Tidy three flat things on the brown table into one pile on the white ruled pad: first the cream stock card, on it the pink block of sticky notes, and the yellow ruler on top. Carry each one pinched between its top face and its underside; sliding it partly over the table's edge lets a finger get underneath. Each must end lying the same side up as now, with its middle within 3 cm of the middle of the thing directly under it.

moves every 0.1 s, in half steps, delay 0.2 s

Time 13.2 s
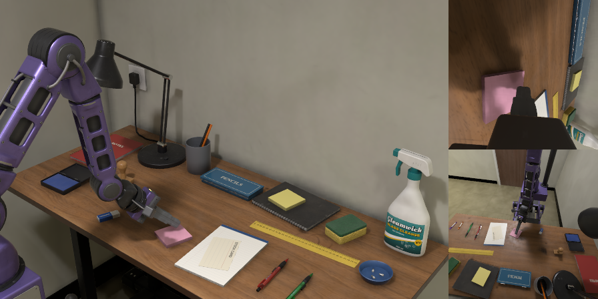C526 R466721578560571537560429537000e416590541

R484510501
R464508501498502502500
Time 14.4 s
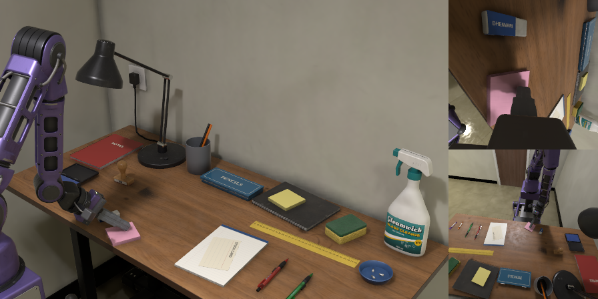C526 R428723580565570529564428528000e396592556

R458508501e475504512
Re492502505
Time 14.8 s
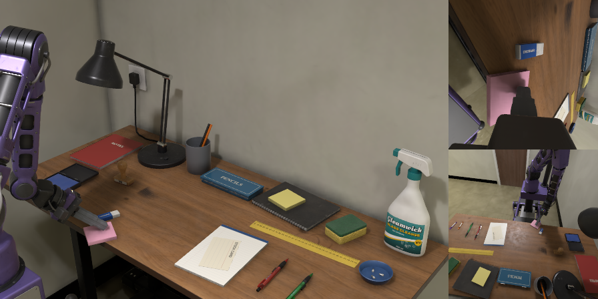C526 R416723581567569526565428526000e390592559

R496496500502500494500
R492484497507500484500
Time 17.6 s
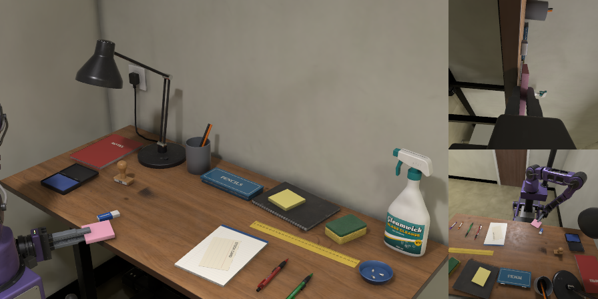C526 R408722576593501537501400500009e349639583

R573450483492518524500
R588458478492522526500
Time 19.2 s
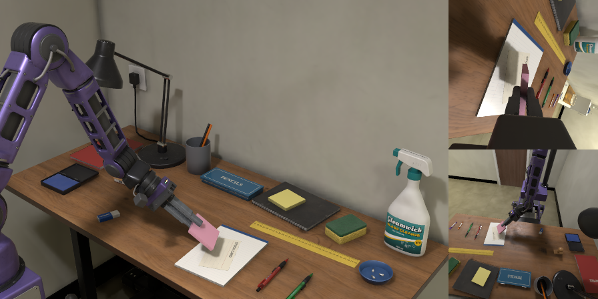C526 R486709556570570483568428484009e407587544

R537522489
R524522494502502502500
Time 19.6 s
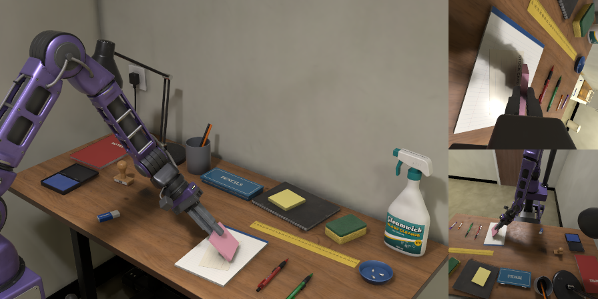C526 R496714553564574481571433479009e414591544

hold
R498502500500500500517
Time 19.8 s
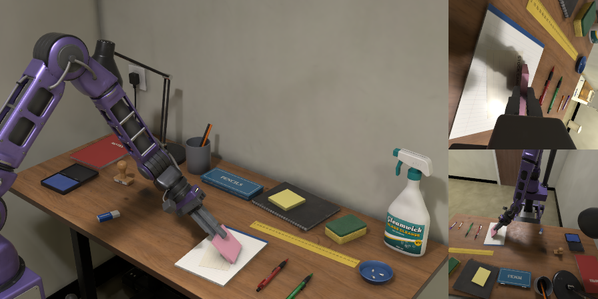C526 R496714553564574481571433479009e415592544

hold
hold
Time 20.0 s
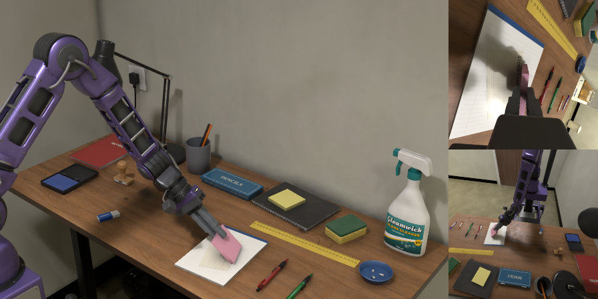C526 R496714553564574481571433479011e415592544

hold
R498502502
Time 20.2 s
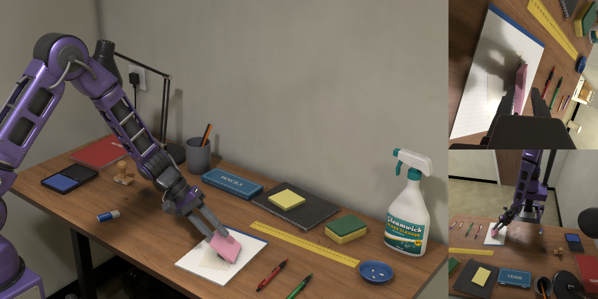C526 R496714553564574481571433479026e415592544

R484512505
R467526510
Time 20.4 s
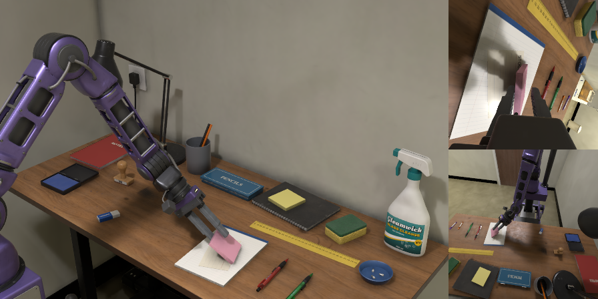C526 R496715553564574481571433478026e415592544

R453530515
R449526514
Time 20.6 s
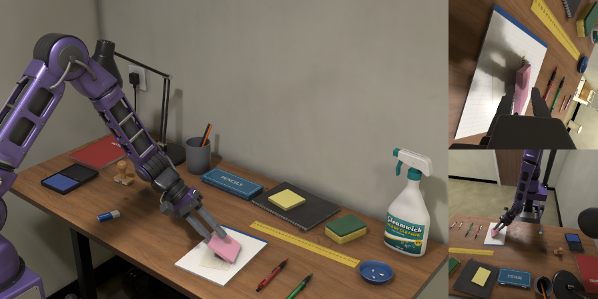C526 R493717554564574481571433479026e414593546

R463516509
hold
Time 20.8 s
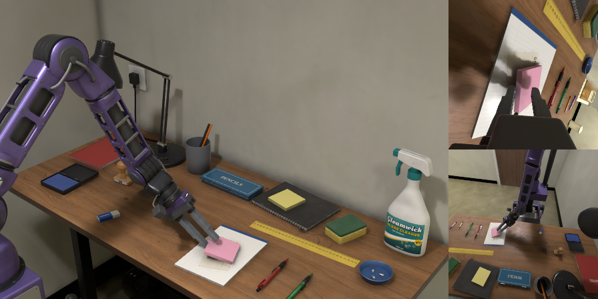C526 R487720555564574481571433479026e413594549

hold
hold
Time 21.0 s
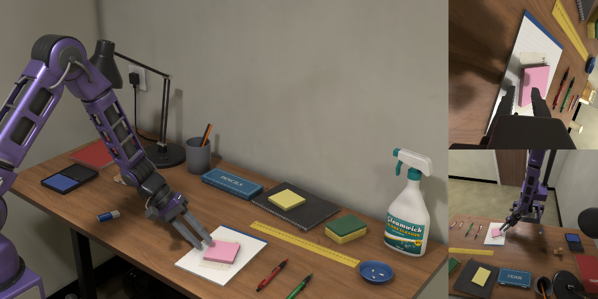C526 R485721556564574481571433479026e412594549

R514476507505504510500
R529452514513508519540
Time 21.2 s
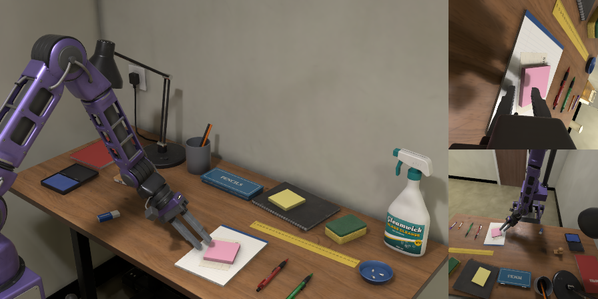C526 R485721556564574481571433479026e412594549

R550450526518510523540
R564468535518512525540
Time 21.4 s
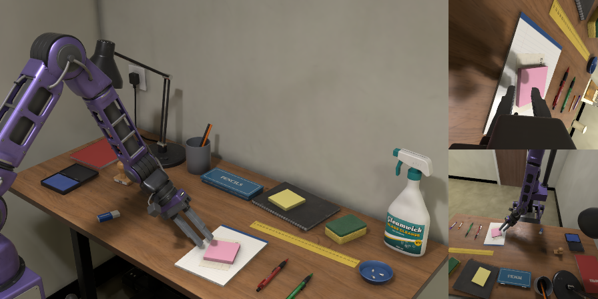C526 R488716557559579483575439473028e413590544

R573482539518512527537
R571492539518510527500
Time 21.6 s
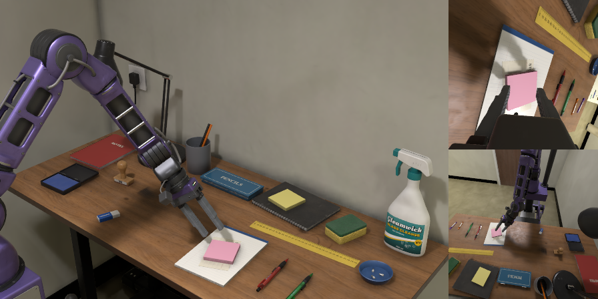C526 R495712561550585486578448466057e419589536

R571500539520510525500
R572508537520512523500
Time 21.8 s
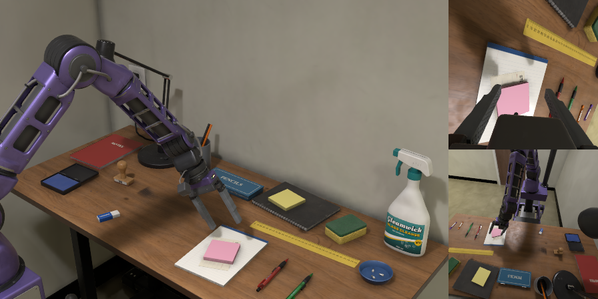C526 R501711564543589488581456461078e423591533

R573516539518512525500
R571522539518510525500
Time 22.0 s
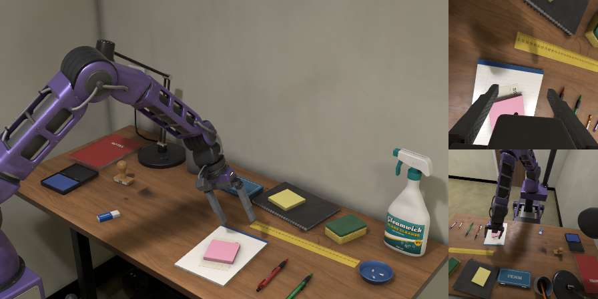C526 R511712569532595495583470453080e436600526

R570528537518510523500
R564536533519510521500
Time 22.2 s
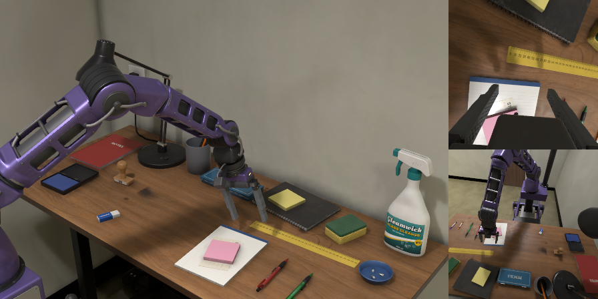C526 R519714573522598500583481448080e445610524

R550542528517510519500
R537540519511508513500
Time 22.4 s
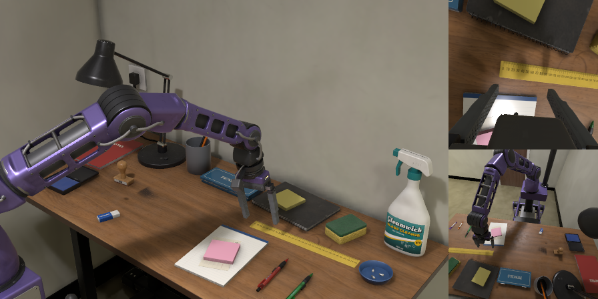C526 R526718576514599506582492443080e451622525

R521524512506504504500
hold
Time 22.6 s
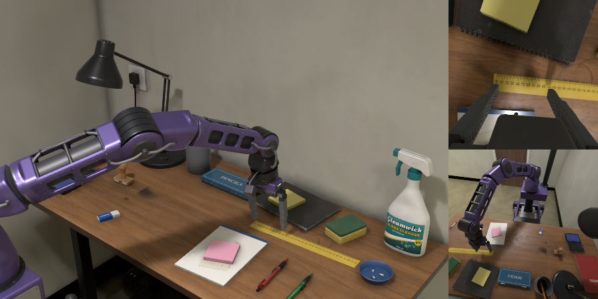C526 R530723578508599510580499441080e454633526

hold
R500498500
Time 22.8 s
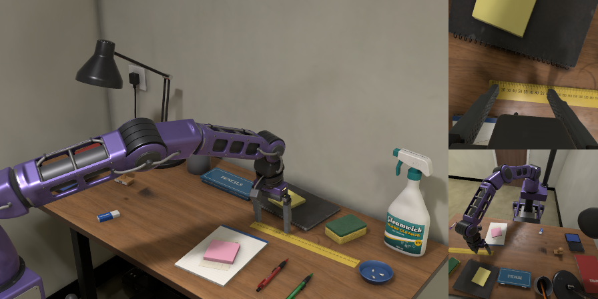C526 R531724579508599511580500440080e455635527

R500500498
R502508496
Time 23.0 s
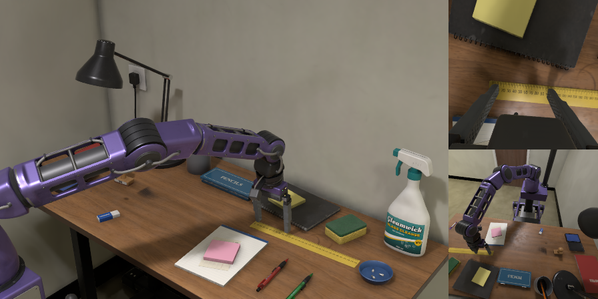C526 R531724579508599511580500440080e455635526

R504518494
R504520496
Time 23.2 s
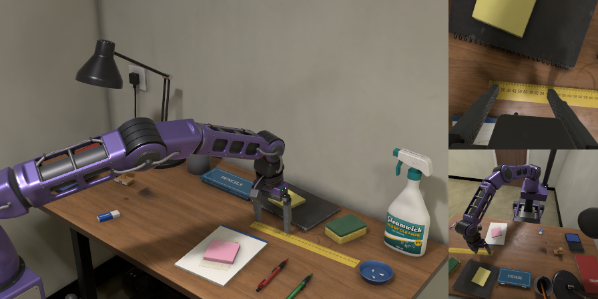C526 R531724579508599511580500440080e455635526

R498516500
R481512511
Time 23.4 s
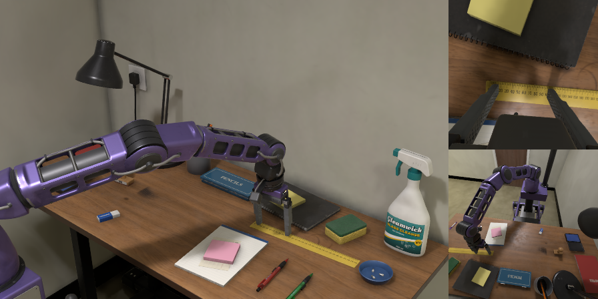C526 R531726578508599511580500440080e455636526

R460512523498498502500
R441512538498498504500e489474509
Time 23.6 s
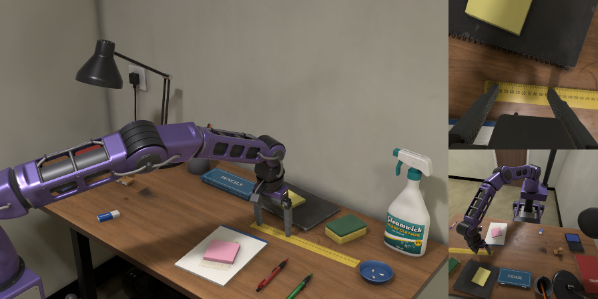C526 R530726579509599511580500440080e455635526

R427512545496496504500
R416512550496496504500
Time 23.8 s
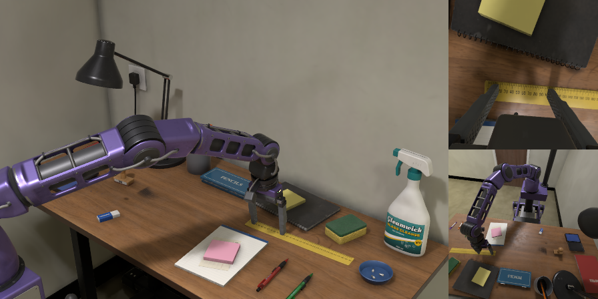C526 R525726582508599510580500441080e454632527

R410512552496494504500
R408512550496492504500
